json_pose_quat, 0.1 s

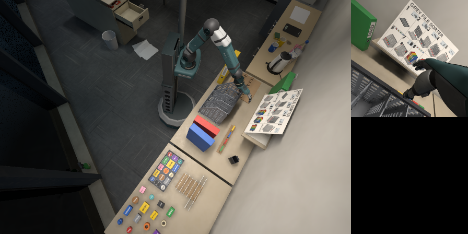R 548 -189 1145, 4 1 -100, 91 -42 3, 84, tips 4 27 126, 24 126 113, 4 127 119. Base. Camera 166 -954 2286, -7 36 -93, 97 26 3
{"arm": {"position": [0.548, -0.189, 1.145], "rotation": [0.007, 0.843, 0.537, 0.021], "gripper": 0.084, "thumb": [0.004, 0.027, 0.126], "index": [0.024, 0.126, 0.113], "middle": [0.004, 0.127, 0.119]}, "base": [0.000, 0.000, 0.000]}

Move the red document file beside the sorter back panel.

{"arm": {"rotation": [0.007, 0.844, 0.536, 0.020], "gripper": 0.086, "thumb": [0.005, 0.030, 0.126], "index": [0.024, 0.129, 0.112], "middle": [0.004, 0.132, 0.118]}, "base": [0.000, 0.000, 0.001]}
